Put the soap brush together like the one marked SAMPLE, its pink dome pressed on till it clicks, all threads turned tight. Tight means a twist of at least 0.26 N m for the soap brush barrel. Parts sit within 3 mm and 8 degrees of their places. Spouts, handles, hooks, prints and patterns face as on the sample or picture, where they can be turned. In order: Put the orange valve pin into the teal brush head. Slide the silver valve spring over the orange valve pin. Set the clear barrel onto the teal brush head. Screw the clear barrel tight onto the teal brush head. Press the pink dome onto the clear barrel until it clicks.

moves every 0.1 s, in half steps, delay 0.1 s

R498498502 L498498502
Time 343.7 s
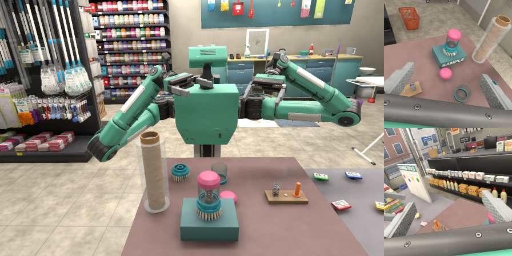C522 R507545444572508431431508428110e406607461 L562562453451550429417498556110e665584485

R498496502 L498496502
R498488504e500494500 L498488504e500492498
R498478504e500484502 L498478504e498482500
R498468504e498474502 L498468504e500470500
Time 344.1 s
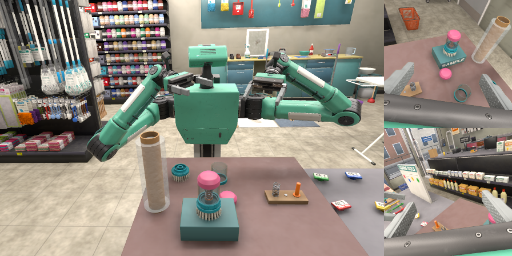C522 R507543444572508431431508428110e407606461 L562560453451550429417498556110e665583485

R498462504e498466502 L498460504e500464500
R498454502e498458500 L498452502e500456498
R498446502e500452498 L498446502e496452494
R498442502e502448498 L498444502e495452492
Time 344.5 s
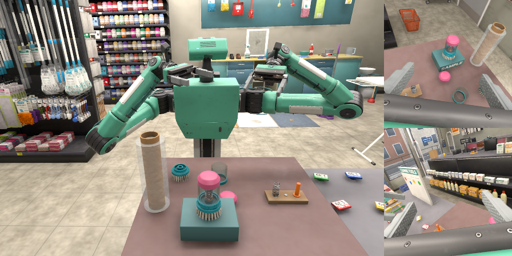C522 R507534444572508431431508428110e406598461 L562551453451550429417498556110e665575485

R498446504e500452500 L498448504e498454494
R498452504e500458500 L498452504e500456500
R498458504e498464502 L498458504e500460500
R498456504e500462500 L498454502e500458498
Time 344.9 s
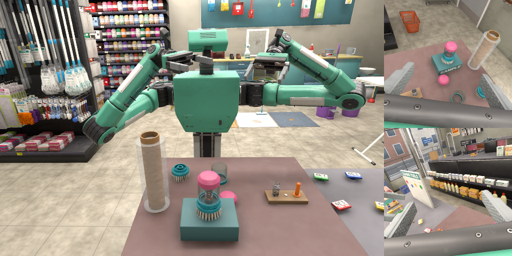C522 R507523444572508431431508428110e407586461 L562540453451550429417498556110e665565484

R498456502e498462502 L498456502e500458500
R498452502e498458500 L498452502e500456498
R498452504e500456500 L498452504e498456498
R498458504e498464502 L498458504e500460500
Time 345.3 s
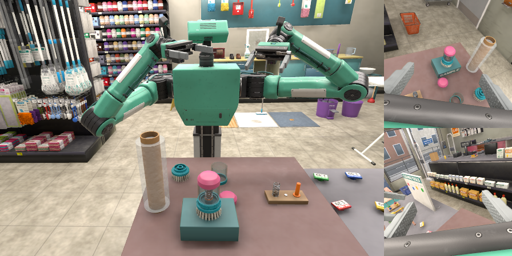C522 R507514444572508431431508428110e407577461 L562531453451550429417498556110e665556484

R498456504e498462502 L498456504e500458500
R498454502e500460502 L498452502e500456498
R498454504e500460502 L496454502e500456500
R498454504e498460502 L498454502e500456500
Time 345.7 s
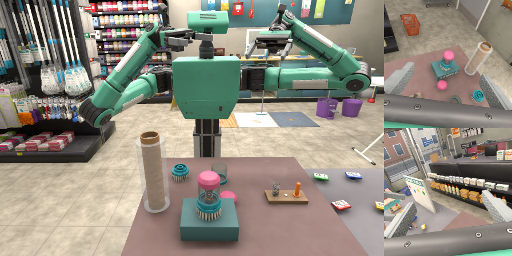C522 R507504444572508431431508428110e407568461 L562521453451550429417498556110e665546484

R498452504e498458502 L498452504e500456500
R498452502e498458500 L498452504e500456498
R498454502e500458500 L498452504e498456498
R496458504e500464500 L498458504e498462498
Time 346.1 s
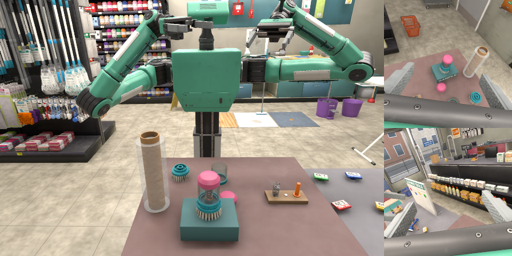C522 R507495444572508431431508428110e407558461 L562512453451550429417498556110e665536484

R496462504e500468502 L498462502e500466498
R498464504e498468502 L498464502e502464500
R498466502e496470504 L496466504e504464506
R498476504e496480504 L498476504e504474506
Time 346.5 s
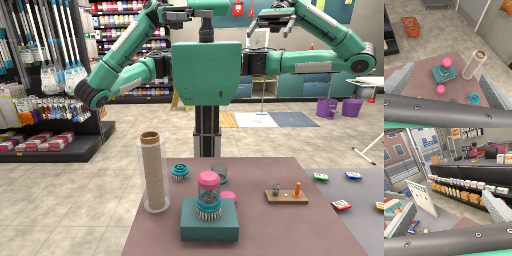C522 R507487444572508431431508428110e407550461 L562504453451550429417498556110e665528484

R498486504 L498486504e500488500
hold
hold
hold
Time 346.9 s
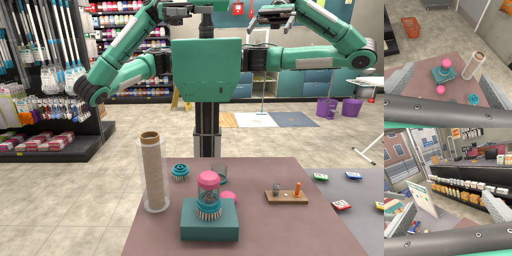C522 R507485444572508431431508428110e406547462 L562502453451550429417498556110e666524485

hold
hold
R498512502500496502494 L500506494502498502460
R498532496500492506500 L502520478504492504460
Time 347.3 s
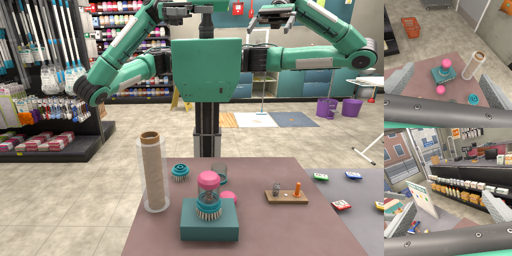C522 R507485444572508431431508428109e406547461 L562502453451550429417498556110e665524485

R497564488501486512500 L507540451508486505460
R497592482503478516500 L509556431513482507462
R495614480503474518500 L514572419515478509500
R495620482503472518500 L516582417513478507500
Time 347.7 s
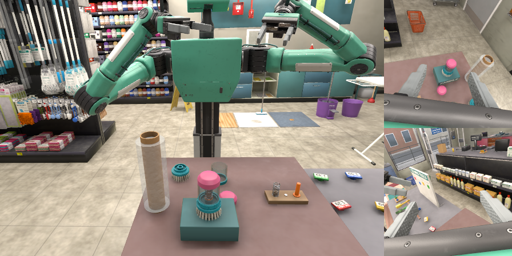C522 R507501440579516441440503420104e402557467 L564512441456554428412490546070e666529486

R493622488503474514500 L521590422512480503500
R493620492500478506500 L523594430510482501500
R490622499500480502500 L526600440510482501500e507532518
R486622505500480500500 L526606446510482499500e509530517
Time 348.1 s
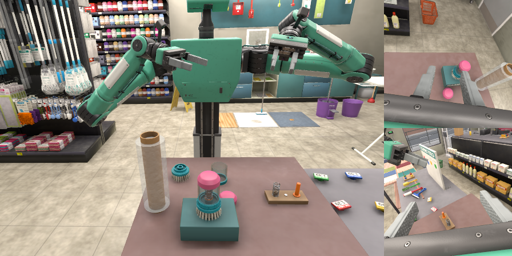C522 R506527437587524456455499411104e394575481 L568532424465559427407484532042e668538488

R483620511500482498500 L529608456508482497500
R481618513500488496500 L530612464508484495500
R479618517502492494500 L532616472510486495500
R478618524501492492500 L531616482510486493500
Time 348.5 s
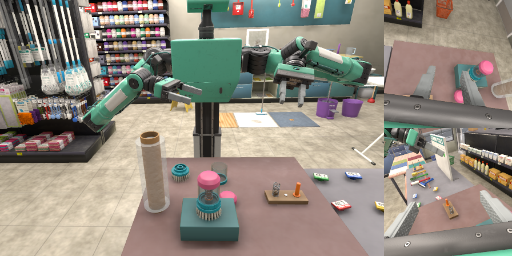C522 R502553439591522466465500406104e388589500 L575556415475565428403484520042e669544493

R474616526500496494500 L532616492508488493500
R468614528500502496500 L532618498507490491500
R466612532500506496500 L535618508507492491500e506516522
R464612537500508498500 L535618518507494491500
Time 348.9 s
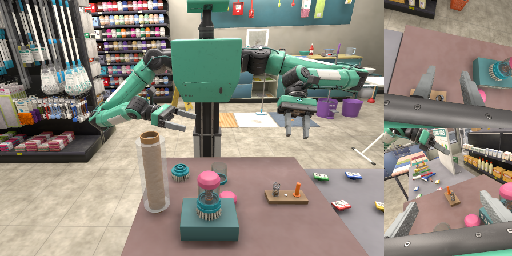C522 R496578444593518467467502406104e384598522 L582581413484570430401488511042e670550497

R461610541500510500500 L536616526507494489500
R459608543500510502500 L534616530509496487500
R457608547502514506500 L530608532509498489500
R457606547503516512500 L528598532507498489500
